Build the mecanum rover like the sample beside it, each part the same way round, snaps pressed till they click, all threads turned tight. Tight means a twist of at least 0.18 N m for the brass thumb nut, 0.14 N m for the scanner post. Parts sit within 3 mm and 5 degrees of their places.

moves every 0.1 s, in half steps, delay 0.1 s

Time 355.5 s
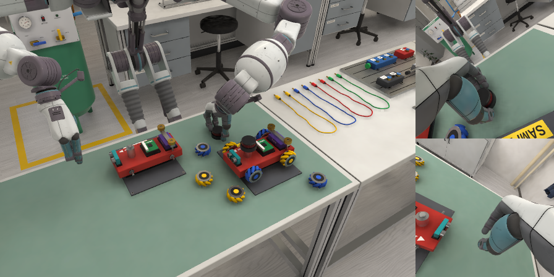C540 R400658428501600501542501409004t521541654i524576655m508554593e286579499 L505687490500600500549500413050t521478653i534407655m509409654e575606552

Lt500501500i500506500m500499500
Li500506500m500499500
Li500506500
Li500507500
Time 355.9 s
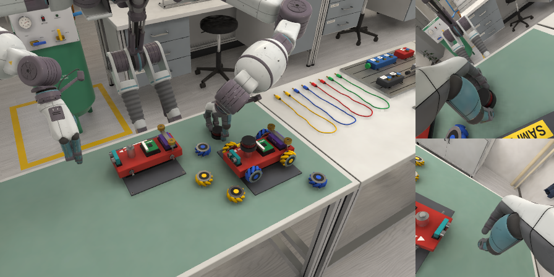C540 R400658428501600501542501409004t521541654i524576655m508554593e286579499 L505687490500600500548500413048t521479653i534411655m509409654e575606552

Li500507499
Lt501482497i499510497m499508498
Lt503463491i498517495m499516495
Lt505450483i497524492m499522492
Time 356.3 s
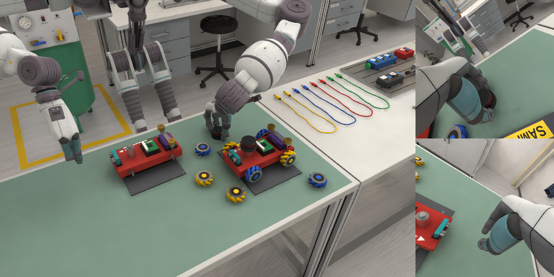C540 R400658428501600501542501409004t521541654i524576655m508554593e286579499 L505687490500600500549500413044t521477653i534414655m509412654e575606552

L500496500
L500466500t506452484i496527492m499522492e508478502
L500430500e512460502
L500398498t506453483e514448502
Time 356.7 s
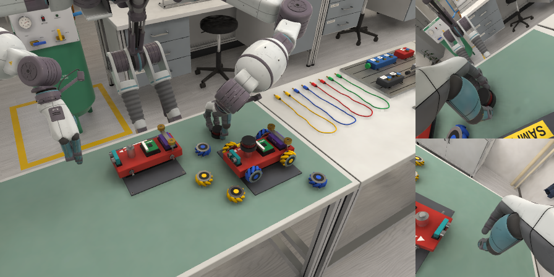C540 R400658428501600501542501409004t521541654i524576655m508554593e286579499 L505682489500600499548499413041t521475653i535414655m508412654e576602552

L494388496e508446496
L463404477e487458470
L429434458e462474441
L404466445e440490422
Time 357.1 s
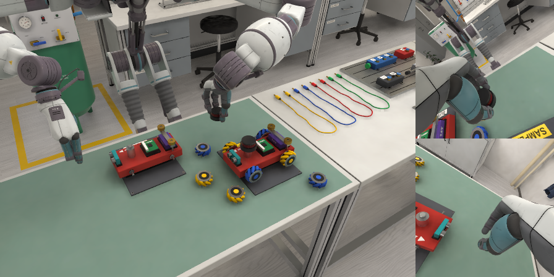C540 R400658429501600501542500409004t521541654i524576655m508554593e286579500 L500661487500600499548499413041t521475653i534414655m508412654e573593546

L396484437e429498416
L394494437e423504418
L394496441e418506421
L394494441e414502427
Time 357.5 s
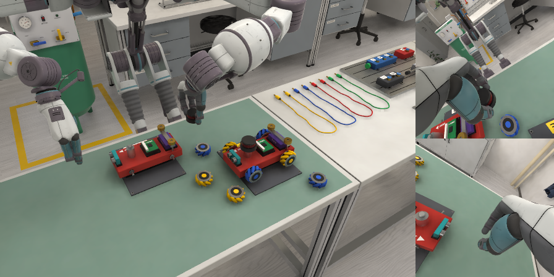C540 R400659428501600501542501409004t521541654i524576655m508554593e286579499 L478657474501600500548500412041t521475653i534414655m508412654e557593528

L394498439e408502429
L394498437e404502433
L394498437e400502439
L394496437e394500443
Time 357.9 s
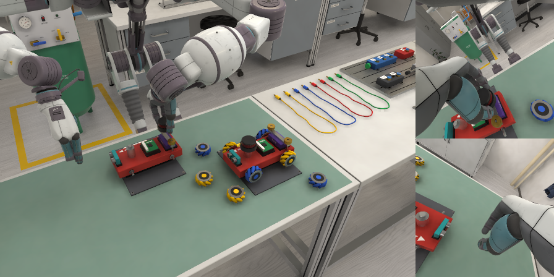C540 R400658428501600501542501409004t521541654i524576655m508554593e286579499 L455657461500600501548500412041t521475653i534414655m508412654e536593513

L398498441e394500449
L417510453e411506463
L443518466e437508478
L473516481e466506489
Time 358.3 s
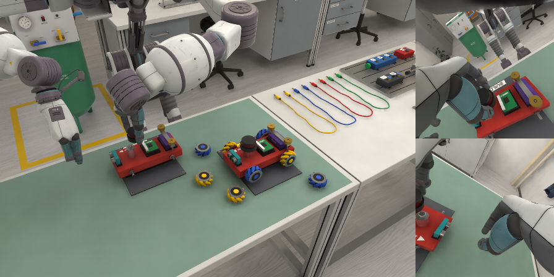C540 R400658428501600501542501409004t521541654i524576655m508554593e286579499 L435657450500600501548500412041t521475653i534414655m508412654e516594505

hold
hold
hold
L502508500
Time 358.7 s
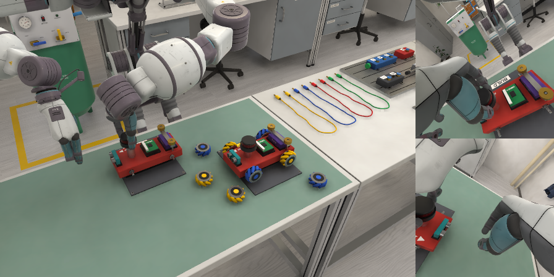C540 R400658428501600501542501409004t521541654i524576655m508554593e286579499 L433659448500600500548500413041t521475653i534414655m508412654e515594504

L502516500
L502518500
L500514500
L500512500
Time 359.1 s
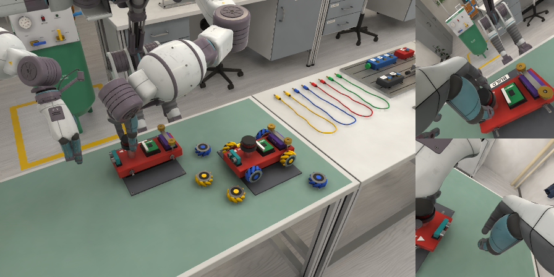C540 R400658428501600501542501409004t521541654i524576655m508554593e286579500 L433662448500600500549500413041t521475653i534414655m508412654e515596505

L500512500500500498500
L500518500
L500524500
L502532500
